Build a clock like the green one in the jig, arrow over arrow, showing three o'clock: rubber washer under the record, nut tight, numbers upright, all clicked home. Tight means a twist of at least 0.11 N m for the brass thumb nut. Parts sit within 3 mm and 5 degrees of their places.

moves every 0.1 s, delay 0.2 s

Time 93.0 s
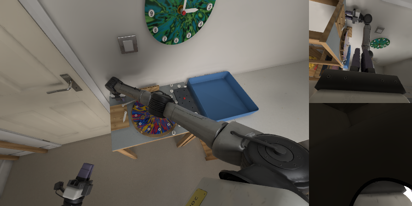C559 R444675358499600509600500509021e512612311 L432644252521498598500400498008e394592152 E457559

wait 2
R502488499
R505476497500497500500
R509477497500485500500e526508515
R511486495500472500500e527508514
R514493493499465500500e528509513
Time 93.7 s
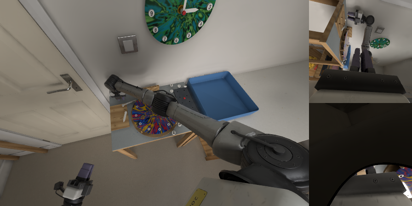C559 R446669357499600509599500513021e516614313 L432644252521498598500400498008e394592152 E457559

R515496492499463500500
R517497492500462500500
R517496492500462500500
R517497492500463500500
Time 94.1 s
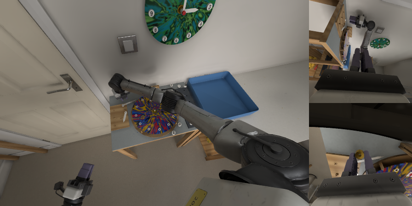C559 R452666354495600507580500560021e528618318 L432644252521498598500400498008e394592152 E457559

R517497492500463500500
R517497491500463500500
R517497491499463499500
R517496492499462499500
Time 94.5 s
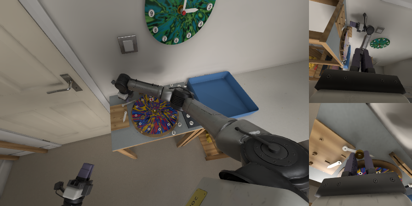C559 R459664351491600504537499593021e539620323 L432644252521498598500400498008e394592152 E457559

R517496492500462500500
R518497492500463500500
R518497491500463500500e520492509
R517496491500463500500
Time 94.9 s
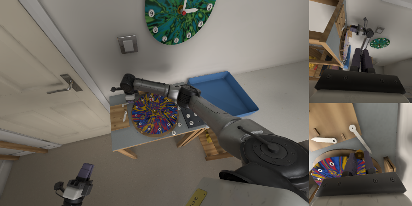C559 R466663347491600499482500598021e549619326 L432644252521498598500400498008e394592152 E457559

R517496492500462500500
R518497492499462500500
R518497492499463500500
R518496492500463500500
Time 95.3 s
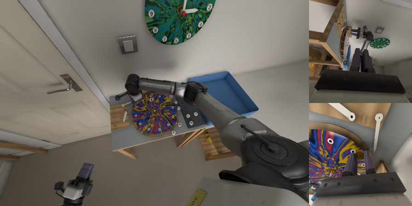C559 R474662343493600494433499574021e557616329 L432644252521498598500400498008e394592152 E457559

R518496492500462500500
R518497492500463500500
R518497491500463500500
R518497491500462500500
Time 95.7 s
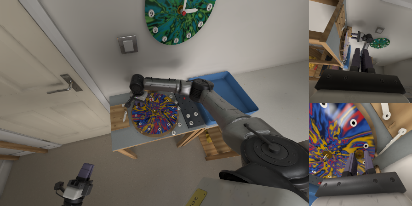C559 R482660340497600492404499528021e563614332 L432644252521498598500400498008e394592152 E457559

R518496492500462499500
R518496493500463499500
R518496493500463500500
R518497492499463500500
